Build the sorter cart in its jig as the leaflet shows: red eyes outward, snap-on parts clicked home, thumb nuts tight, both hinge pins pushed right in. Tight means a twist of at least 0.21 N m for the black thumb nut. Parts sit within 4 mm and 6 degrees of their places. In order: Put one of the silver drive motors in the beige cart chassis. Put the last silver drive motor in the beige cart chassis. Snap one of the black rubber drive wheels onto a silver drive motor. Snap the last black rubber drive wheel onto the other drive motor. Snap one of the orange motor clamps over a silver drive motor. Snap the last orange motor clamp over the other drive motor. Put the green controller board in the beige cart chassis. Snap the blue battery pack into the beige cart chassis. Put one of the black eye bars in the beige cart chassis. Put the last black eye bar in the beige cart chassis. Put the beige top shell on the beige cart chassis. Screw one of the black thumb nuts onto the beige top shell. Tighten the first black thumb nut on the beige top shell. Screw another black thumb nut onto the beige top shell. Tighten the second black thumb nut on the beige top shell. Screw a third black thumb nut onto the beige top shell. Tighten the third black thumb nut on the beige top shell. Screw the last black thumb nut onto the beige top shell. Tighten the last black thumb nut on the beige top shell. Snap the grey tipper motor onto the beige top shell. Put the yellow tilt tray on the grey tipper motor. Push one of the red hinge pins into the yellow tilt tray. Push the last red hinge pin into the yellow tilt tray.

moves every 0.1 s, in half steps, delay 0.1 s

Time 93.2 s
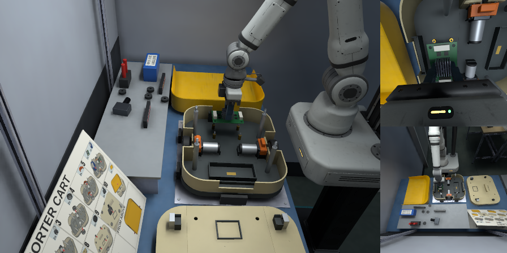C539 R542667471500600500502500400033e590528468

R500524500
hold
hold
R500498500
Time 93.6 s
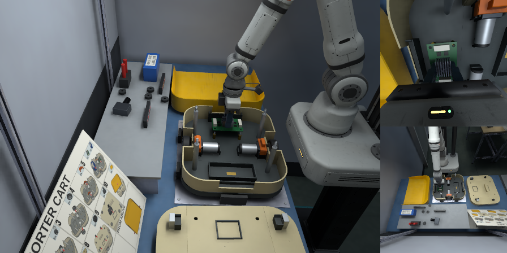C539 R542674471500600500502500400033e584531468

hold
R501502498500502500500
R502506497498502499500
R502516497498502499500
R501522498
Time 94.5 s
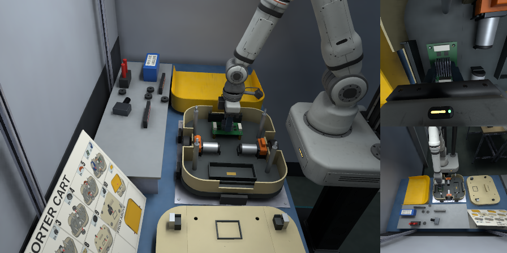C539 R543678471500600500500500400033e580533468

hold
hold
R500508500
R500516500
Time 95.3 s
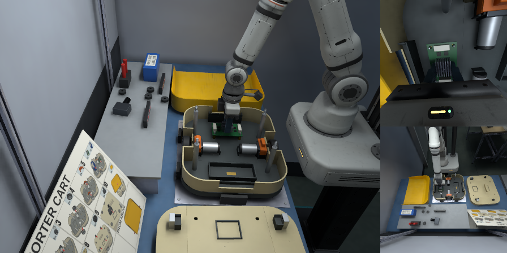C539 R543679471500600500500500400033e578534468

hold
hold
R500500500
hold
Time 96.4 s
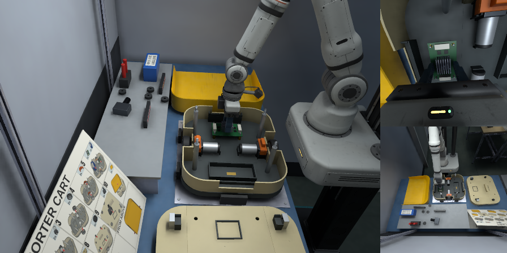C539 R543675471500600500500500400049e582532468

R445456554500488500500
R426460575500476500500
R415462587500462500500
R414466589500450500500
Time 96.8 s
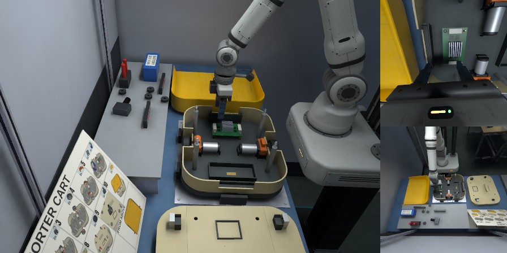C539 R533666481500600499510499400069e585531472

R416470586502440501500
R418472585502436501500
R419472583502434501500
R418474582502434501500
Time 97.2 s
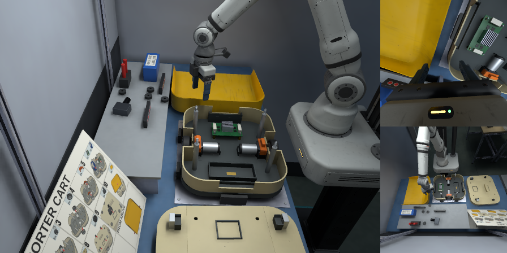C539 R515659499500600499548499412078e579535480

R418476582502434501500
R419476583502434501500
R418476585502434501500
R417478584502434501500
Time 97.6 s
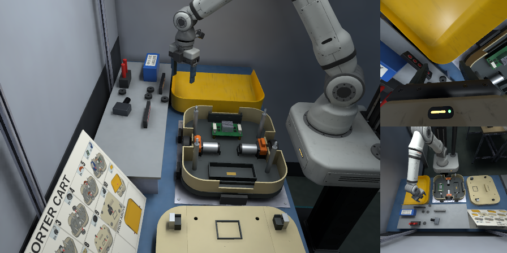C539 R498654517500600499583499445078e569543488

R413480587502438501500
R412480588502446501500
R415482587502460501500
R420488581500472500500
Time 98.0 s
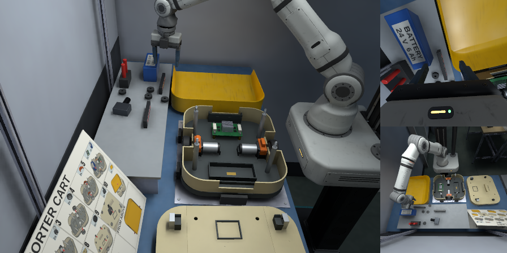C539 R480649535500600500599500486078e558557498

R436500565500484500500
R456512546502492501500
R477510521
R492504507
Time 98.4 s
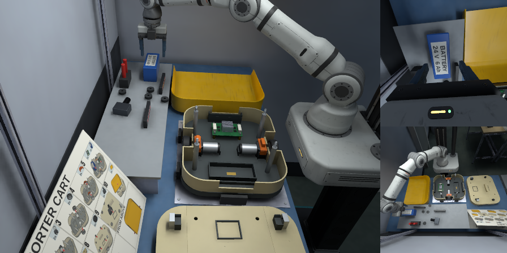C539 R466649549501600500600499501078e548578506

hold
hold
R499520497499502502500
R500540496
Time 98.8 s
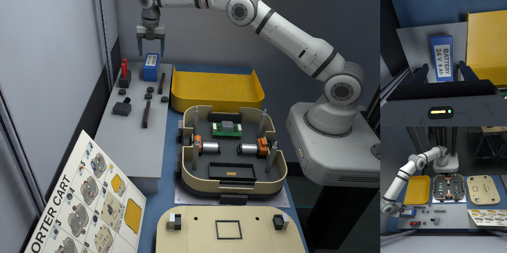C539 R465650550500600500600500501078e547580507

R500554496497502501500
R498550499
R498546499
R500540500
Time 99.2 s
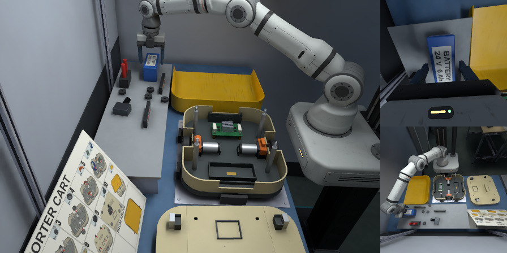C539 R465659549500600499600500499078e546583507

R501524498
hold
R500498500
hold
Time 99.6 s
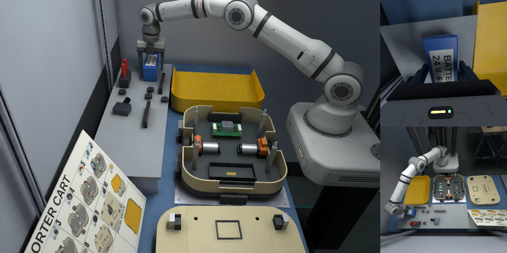C539 R465665549500600499600500499078e545584508

hold
R500502500500500500460
R501502498500500500460
R500502500500500500460
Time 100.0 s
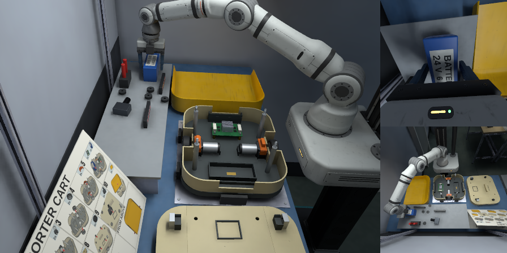C539 R465665549500600499600500499078e545585508

R500500500500500500460
R502500501500500500460
R500500500500500500460
R500500500500500500490
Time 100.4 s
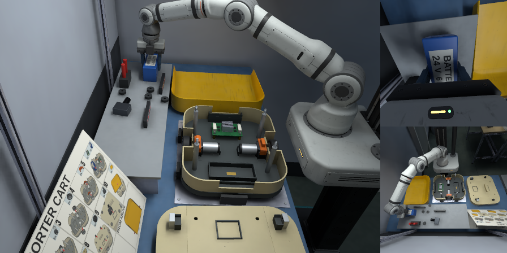C539 R465665549500600499600500499056e545585508

R501496498500500500490
R502476497500502500490
R506450490
R517422461502504501500
R533408429502508501500
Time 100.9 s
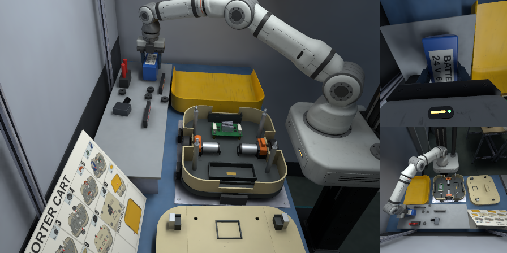C539 R465662548500600499600500498056e546582507

R546416402500516500500
R551434391500524500500
R553454385498532499500
R553462381498540499500
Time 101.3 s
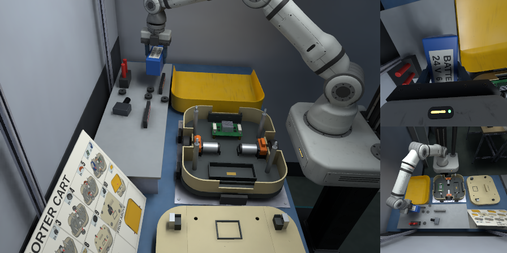C539 R473647530500600500599500487056e555560496

R553470381500546500500
R555476382500550500500
R553482385500550500500
R548486394498546499500
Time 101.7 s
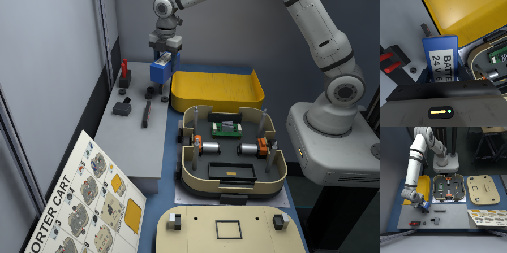C539 R484642506499600500590500457056e566544482

R538490416498536499500
R526494441500526500500
R512496470500514500500
hold
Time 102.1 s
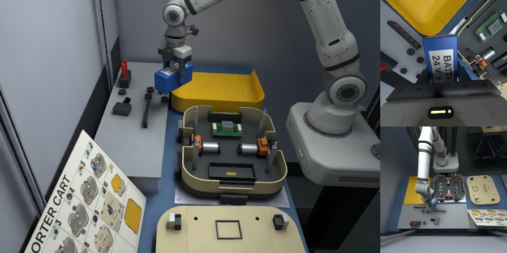C539 R492641488500600500575500434056e573538474

R503494499
R502494501
hold
hold
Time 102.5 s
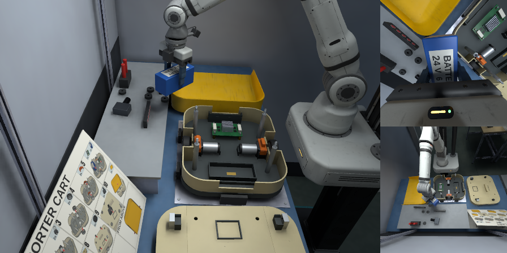C539 R493641486500600500574500433056e574537473

B496500500
B486500500
B473500500
B462500500
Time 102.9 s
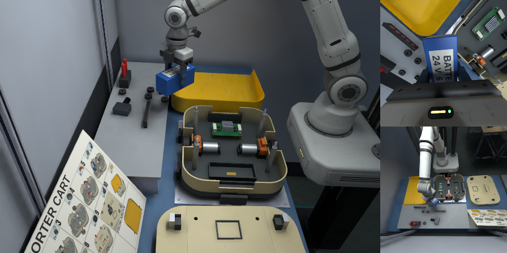C539 R494641486500600500574500433056e576538474

B458500500
B460500500
B469500500
B482500500
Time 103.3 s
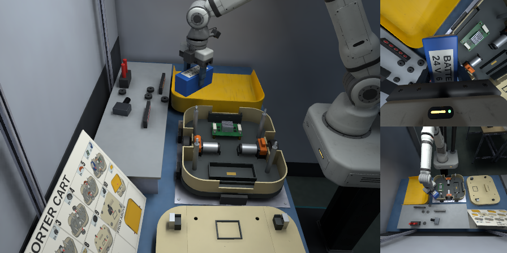C539 R511641486500600500574500433056e592537474

hold
hold
hold
hold
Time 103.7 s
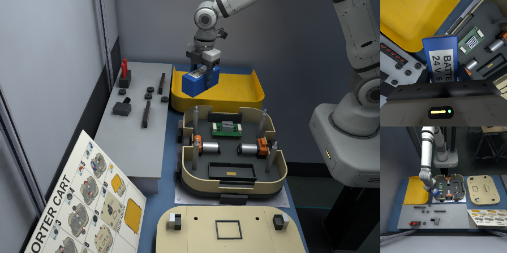C539 R515641486500600500574500433056e597537474

hold
hold
R509494480500508500500
R522496457500520500500
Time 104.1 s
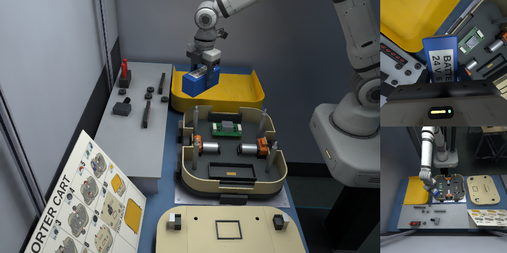C539 R516641486500600500574500433056e597537474

R534498427500532500500
R541502406500540500500
R546506393500546500500
R548512389500548500500
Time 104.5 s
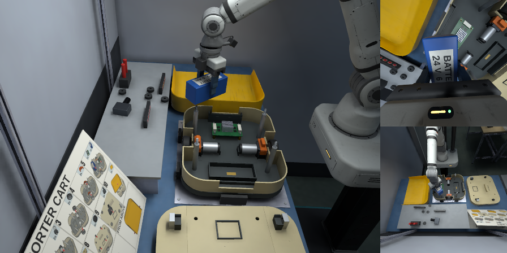C539 R521642473500600500558500419056e601534468

R550518390500548500500
R548524389498546499500
R546532388498542499500
R545540390498536499500
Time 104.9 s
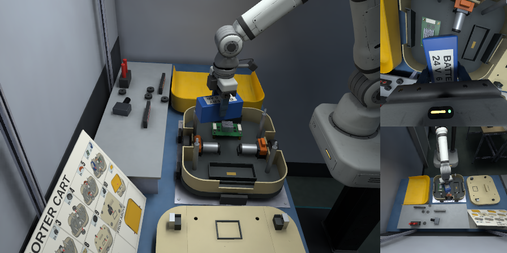C539 R531647450500600500527500404056e606532459

R543552394500528500500
R540564403500522500500
R531572424498514499500
R520572447498508499500
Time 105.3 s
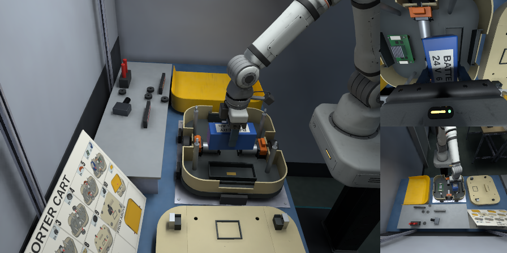C539 R540658428500600501505501400056e604534449

R511560472
R506542490
R501518498
R499502502
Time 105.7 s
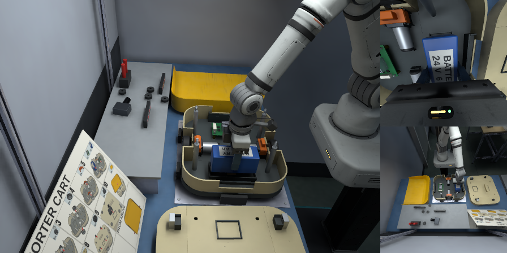C539 R543672420500600500501500400056e597540442

hold
hold
R502494501
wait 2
R504494500
hold
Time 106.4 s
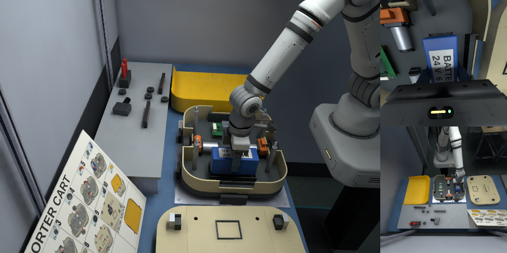C539 R543673421500600500501500400056e596541442

hold
hold
R499498502499502502500
R498502503
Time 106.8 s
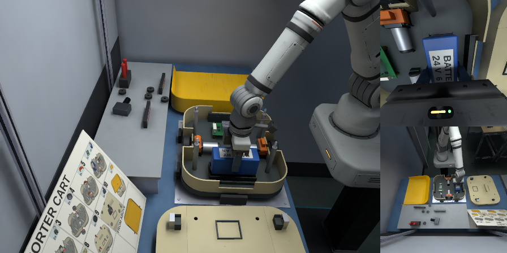C539 R543673421500600500501500400056e596540442

R501510503500502500500
R502516501
R503512499
hold
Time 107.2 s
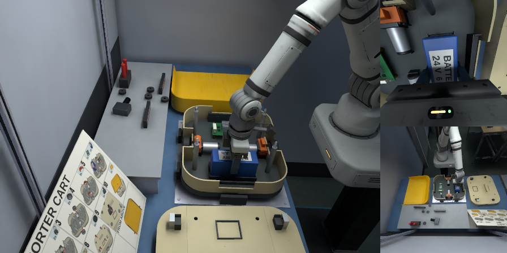C539 R543676421500600500500500400056e594542442

hold
hold
R500504500
R500514500
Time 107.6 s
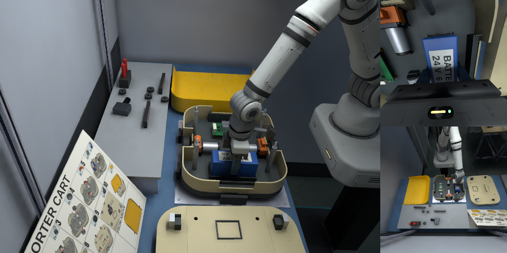C539 R543677421500600500500500400056e594542442

R500518500
R500518500
R500520500
R500526500
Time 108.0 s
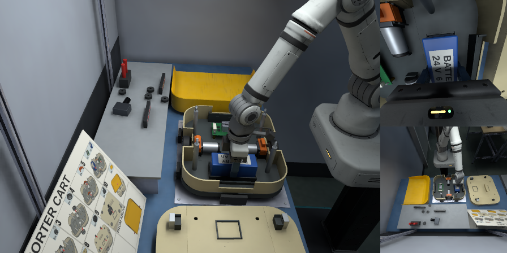C539 R543680421500600500500500400056e592544441

R500528500
hold
hold
R500514500
R500502500
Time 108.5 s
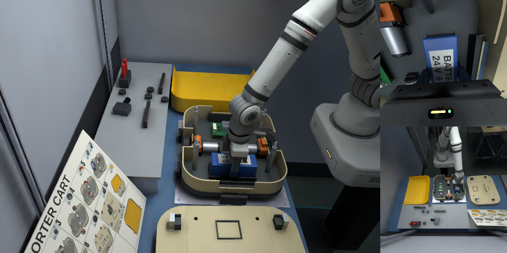C539 R543680421500600500500500400056e591544441

R500494500
R500490500
R500488500
hold
hold
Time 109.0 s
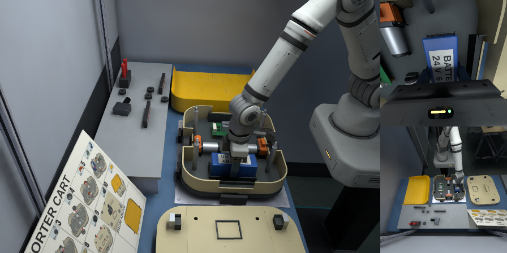C539 R543680421500600500500500400056e592544441

R500494500500500500514
hold
hold
hold
hold
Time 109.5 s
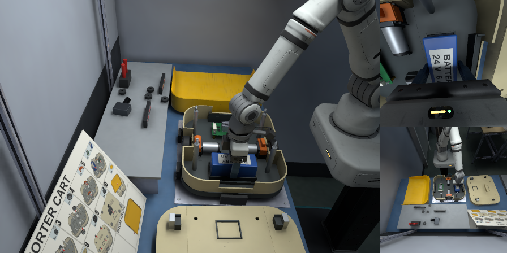C539 R543679421500600500500500400070e592544441

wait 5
R500500500
hold
hold
R500478500
R500456500
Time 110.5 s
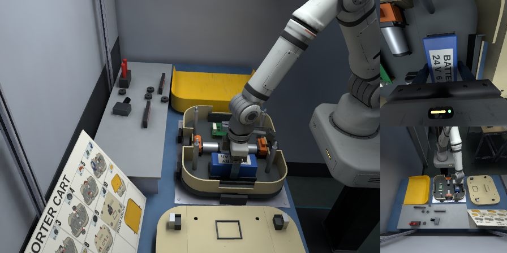C539 R543679421500600500500500400070e592544441

R498432503
R493422512500502500465
R476422539500508500500
R459430566500514500500
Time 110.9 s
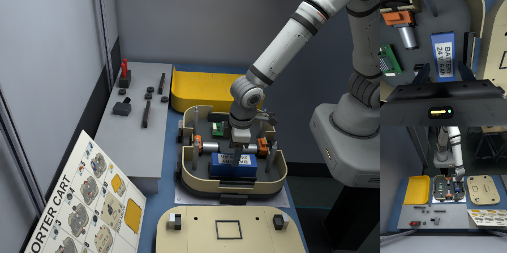C539 R542665423500600500499500400070e600538444

R444444588500522500500
R439454597500530500500
R437464600501540498500
R437470600503548499500
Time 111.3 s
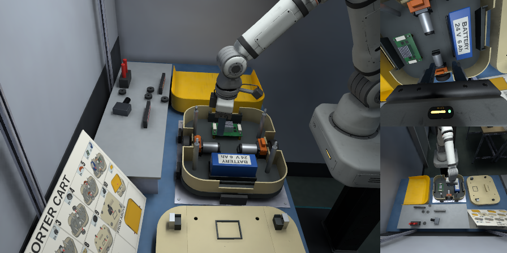C539 R530653441500600499481499402038e601535454

R437478600502552501500
R438480598502554501500
R438482598500556500500
R438486598500556500500
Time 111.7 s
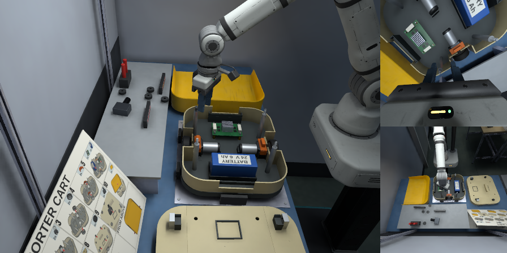C539 R517648462500600500446500416035e596538463

R438490598500556500500
R438490598502556501500
R437494597502556501500
R437496597501554503500
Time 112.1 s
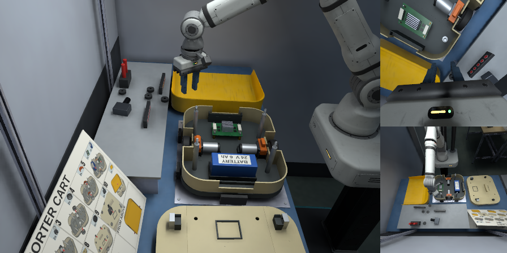C539 R504646482500600500417500444035e588544471

R437500600501554503500
R436504602500552500500
R436510602500544500500
R434518603502536501500
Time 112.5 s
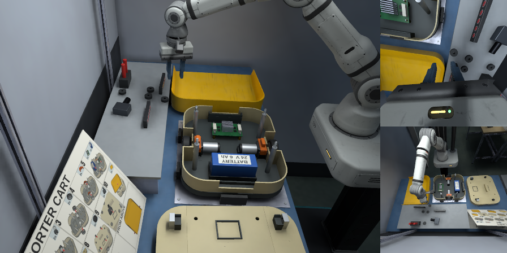C539 R491646503500600499402500480035e578555481

R439528597502526501500
R446538584502518501500
R463544557499510502500
R481540530
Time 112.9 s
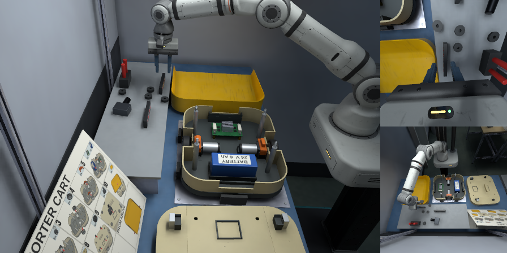C539 R479653522500600500400500497035e567575492

R492524510
R497508501502500501500
R500500500
hold
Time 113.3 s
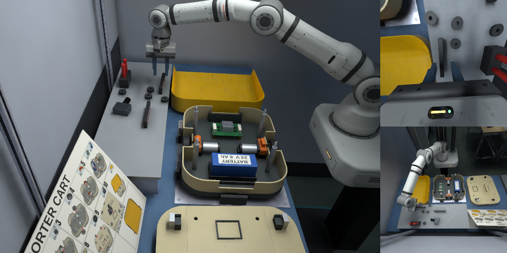C539 R477657524500600500400500498035e564582495

hold
hold
R504514497500504500500
R508526498500506500500
R508534498501508498500
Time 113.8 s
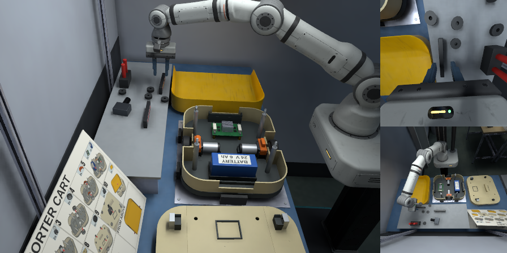C539 R477658524500600500400500499035e564582495

R505534498
R504532497498504499500
R503528499
R502516501
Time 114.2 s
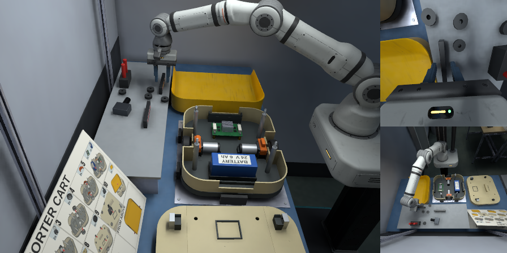C539 R479665524501600500400501503035e564583495

hold
hold
hold
hold
R500502500500500500465
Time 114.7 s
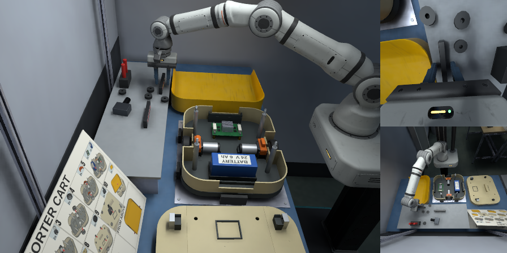C539 R479668524501600499400501504035e563584495

hold
hold
hold
hold
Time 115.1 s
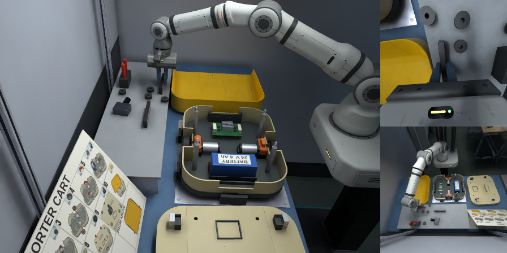C539 R479668524501600499400501504013e563584495

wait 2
R500496500
R501478498
R506458497502498501500
R528444486502490501500
